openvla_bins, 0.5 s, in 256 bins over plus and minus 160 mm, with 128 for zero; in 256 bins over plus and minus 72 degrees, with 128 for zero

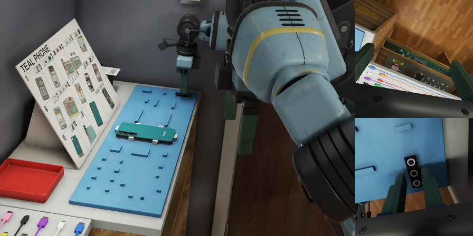R 22 -100 1757, -7 89 45, 15 -43 89, 23. L 100 18 887, -7 89 45, 10 46 -88, 110. Base. Camera 744, 7 -89 -45

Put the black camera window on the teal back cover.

129 137 132 128 128 128 54 128 128 128 128 128 128 255 128 128 128
